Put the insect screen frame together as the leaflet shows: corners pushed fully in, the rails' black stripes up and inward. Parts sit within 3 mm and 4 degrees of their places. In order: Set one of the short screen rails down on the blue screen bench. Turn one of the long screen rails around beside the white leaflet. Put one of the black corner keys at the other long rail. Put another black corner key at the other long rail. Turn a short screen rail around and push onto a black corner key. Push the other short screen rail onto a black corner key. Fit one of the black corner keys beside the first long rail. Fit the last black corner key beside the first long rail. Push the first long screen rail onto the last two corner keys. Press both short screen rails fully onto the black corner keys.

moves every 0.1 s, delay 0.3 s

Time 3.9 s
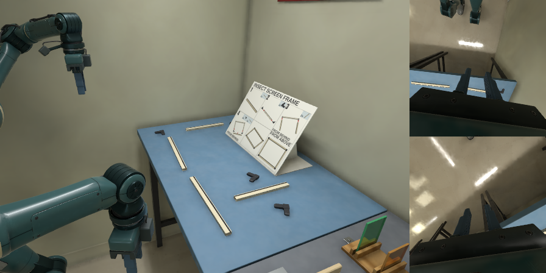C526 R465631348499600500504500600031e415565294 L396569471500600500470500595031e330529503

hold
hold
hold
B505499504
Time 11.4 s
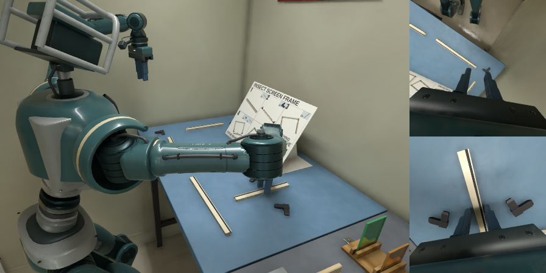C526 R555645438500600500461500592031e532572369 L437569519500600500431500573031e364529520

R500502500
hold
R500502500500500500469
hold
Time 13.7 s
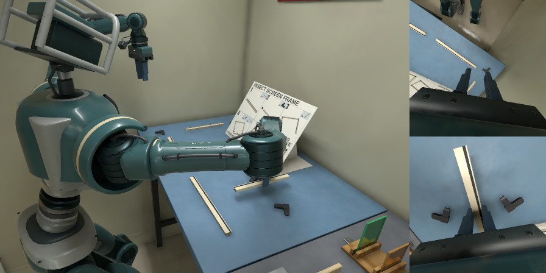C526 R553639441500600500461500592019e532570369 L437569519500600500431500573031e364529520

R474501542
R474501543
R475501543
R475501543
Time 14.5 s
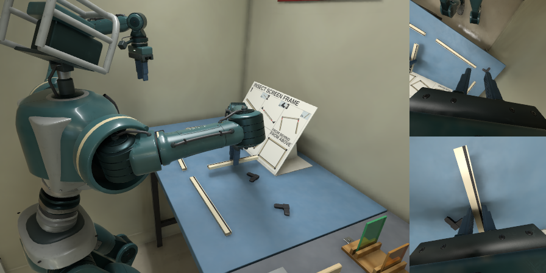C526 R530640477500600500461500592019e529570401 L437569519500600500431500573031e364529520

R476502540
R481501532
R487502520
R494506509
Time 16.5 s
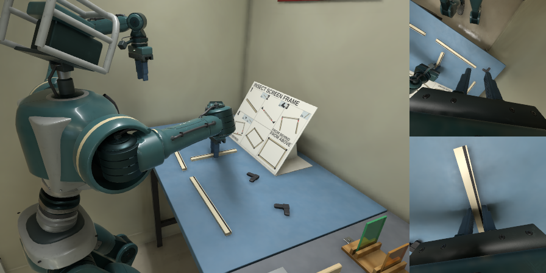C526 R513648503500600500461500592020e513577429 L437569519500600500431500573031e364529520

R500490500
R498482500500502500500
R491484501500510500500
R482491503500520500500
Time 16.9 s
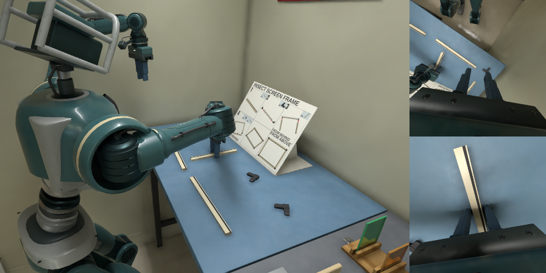C526 R513648503500600500461500592031e513577429 L437569519500600500431500573031e364529520

R475494504500528500500
R471494504500533500500
R470495504500535500500
R469496504500535500500e490488509
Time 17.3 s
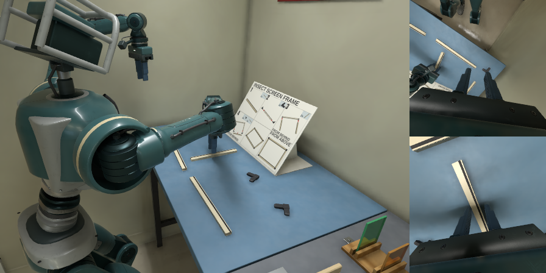C526 R509642503500600500477500597031e513573429 L437569519500600500431500573031e364529520

R470495505500535500500e489488509
R470496504500535500500
R470497504500535500500
R470498504500535500500
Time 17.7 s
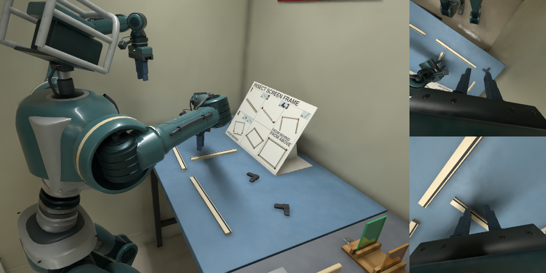C526 R496639505500600500528500596031e510569432 L437569519500600500431500573031e364529520

R469498505500535499500
R471498504500533499500
R478499503501526500500
R486500502501517500500
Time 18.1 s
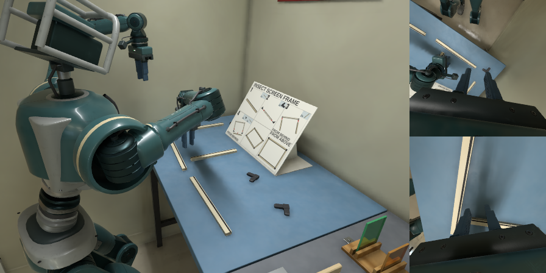C526 R482638506500600500573500568031e504566436 L437569519500600500431500573031e364529520

R493500501500508500500
hold
hold
hold
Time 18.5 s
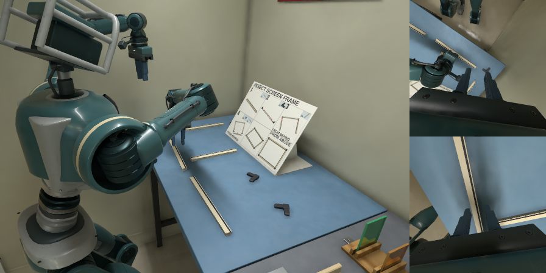C526 R472637507500600500594500534031e500564440 L437569519500600500431500573031e364529520

hold
R498506499
R495512499
R496515499
R499516499
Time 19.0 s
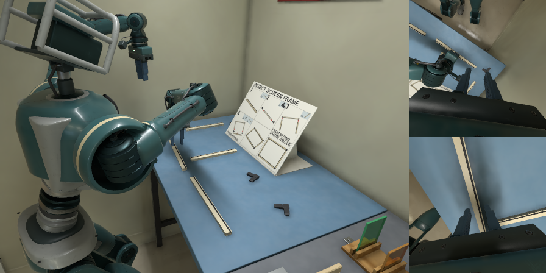C526 R471638507500600500595500532031e499564440 L437569519500600500431500573031e364529520

R500515500
R500513500
R500510500
R500507500
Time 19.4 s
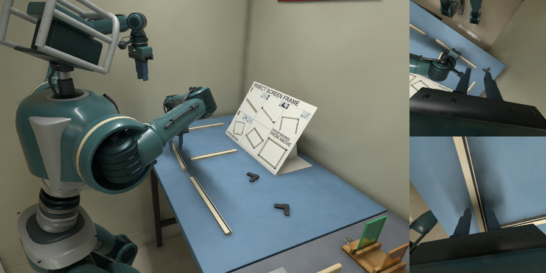C526 R470644507500600500595500532031e499567441 L437569519500600500431500573031e364529520

R500504500
R500502500
R500502500500501500469
hold
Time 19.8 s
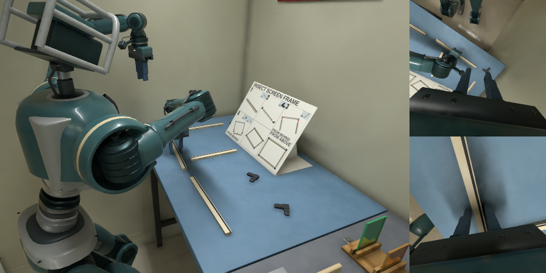C526 R470648507500600500595500532031e499569442 L437569519500600500431500573031e364529520

R500502500500500500500
hold
hold
hold
R502498500
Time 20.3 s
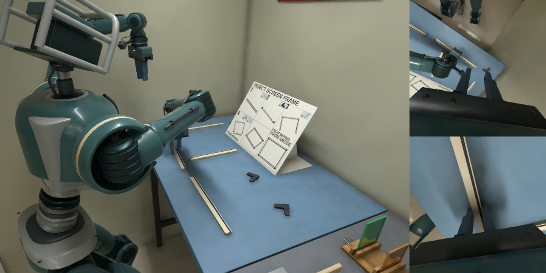C526 R469648507500600500595500532019e499570441 L437569519500600500431500573031e364529520

R502492500
R500483501
R499476500
R500479500
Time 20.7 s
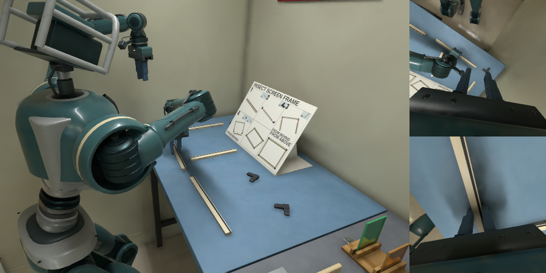C526 R470648507500600500595500532019e499569441 L437569519500600500431500573031e364529520

R500490500
R500498500
hold
hold
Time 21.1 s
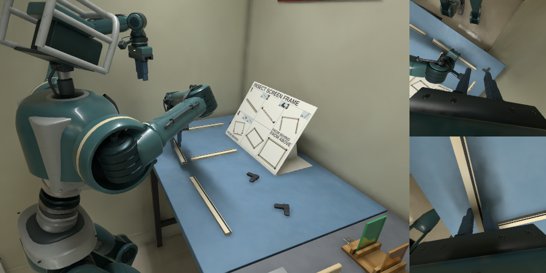C526 R470639507500600500595500532019e499565440 L437569519500600500431500573031e364529520

hold
R504500492500507500500
R508500484500514500500
R514499476500522500500
R518500470500528500500e520484477
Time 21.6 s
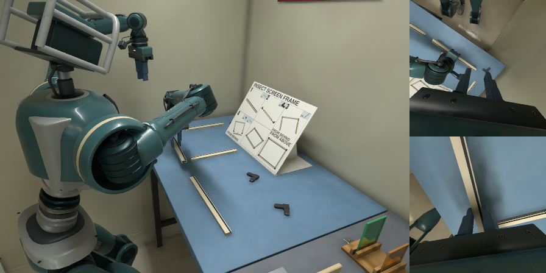C526 R470639507500600500595500531019e499565440 L437569519500600500431500573031e364529520

R521500468500530500500e520483474
R522500468499530500500e519487474
R524500470499530500500e517488474
R525500472500530500500
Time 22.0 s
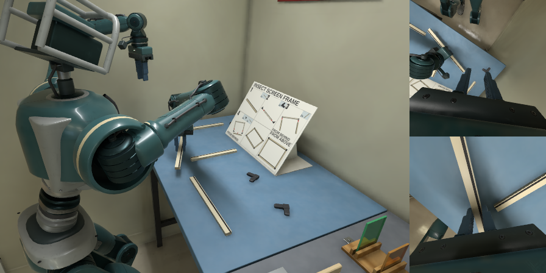C526 R477639495500600501600500494019e507560433 L437569519500600500431500573031e364529520

R526500472500531500500
R527501473500531500500
R528501475499530500500
R530500476499530500500
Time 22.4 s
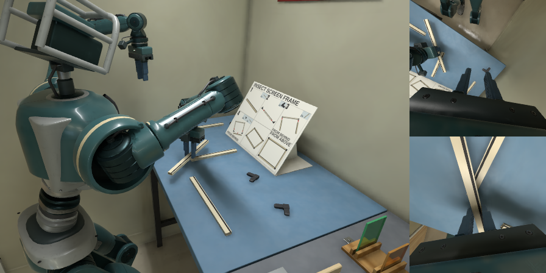C526 R488639483500600500586500450019e515554421 L437569519500600500431500573031e364529520

R532500477500530500500
R532501479500530500500
R533501480500530500500e511506474
R535500481500531499500e513513472
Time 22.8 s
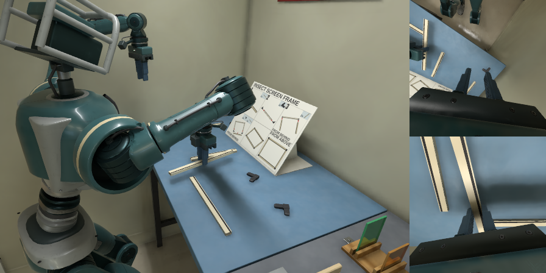C526 R502639472500600500554500416019e521551409 L437569519500600500431500573031e364529520

R537500482499530499500e511514474
R538501483499530500500
R538501485500530500500e506510480
R540501485500530499500e506512482
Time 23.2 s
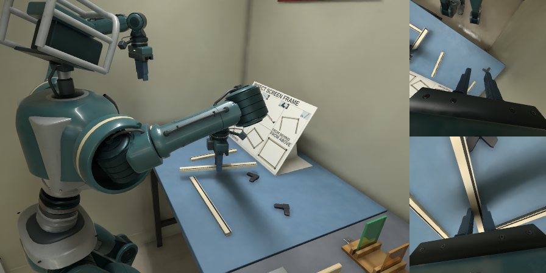C526 R517639463500600500509500400019e526553396 L437569519500600500431500573031e364529520

R542501486500530499500
R543501488500530500500
R544501489500530500500
R545501491500530499500e502510499
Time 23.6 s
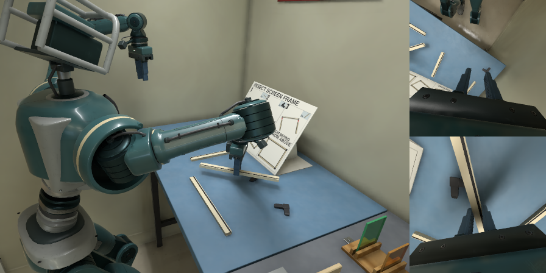C526 R536640457500600500463500407019e530559387 L437569519500600500431500573031e364529520

R547501492500530499500e503515504
R546501493500529499500
R536500495500522499500
R523501497500514499500
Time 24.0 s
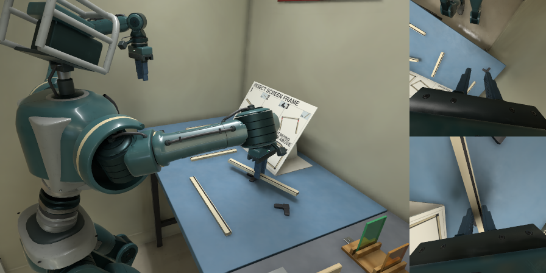C526 R556641453500600500425500434019e531562385 L437569519500600500431500573031e364529520

R512506499500507500500
R503512500
R500513501
R500512500
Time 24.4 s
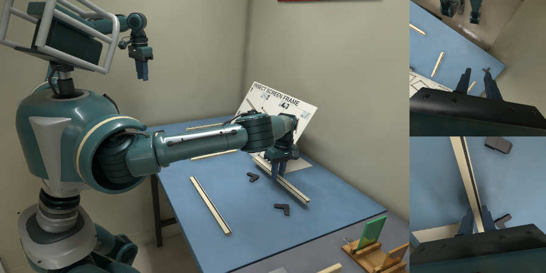C526 R570641451500600500408500460019e531567389 L437569519500600500431500573031e364529520

R500510500
R500507500
hold
R500502499499500499500
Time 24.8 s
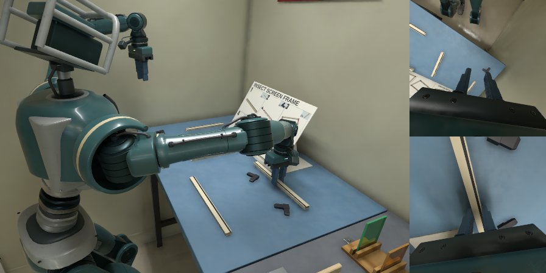C526 R570647451499600500408500460019e531570390 L437569519500600500431500573031e364529520

hold
hold
hold
R500500500
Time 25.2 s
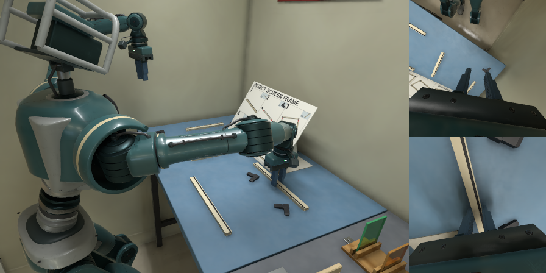C526 R570648451500600501408500460019e532571390 L437569519500600500431500573031e364529520

R500500500499500500512
hold
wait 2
R501498500
R501490500
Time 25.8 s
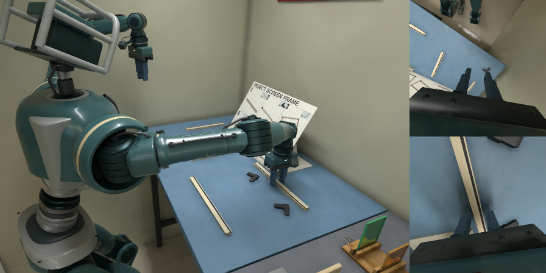C526 R570648451500600500408500460031e532571390 L437569519500600500431500573031e364529520

R500482500500498500496
R499485497500489500500
R498493494500478500500
R498498492500469501500
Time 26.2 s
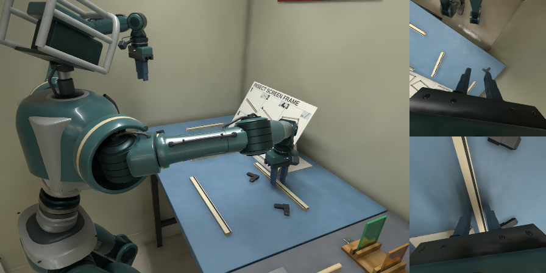C526 R570645451500600500408500460031e531570390 L437569519500600500431500573031e364529520

R497498491500464501500
R497497490500463500500
R498497490500462500500
R498497490500462500500
